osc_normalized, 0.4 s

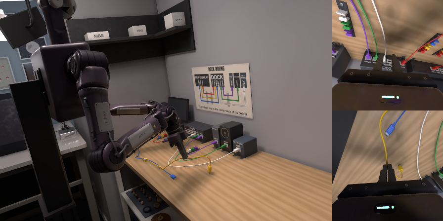R 403 -236 122, 15 -20 -97, 79 61 0, 3. L 668 108 90, 50 3 -86, -7 100 0, 23. Base. Camera -182 -983 554, 56 80 -22, 79 -59 -15

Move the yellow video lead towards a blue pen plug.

[-0.232, -0.031, -0.221, 0.001, 0.002, -0.059, 1.00, 0.000, 0.000, 0.000, 0.000, 0.000, 0.000, 0.59, 0.000, 0.000, 0.000]
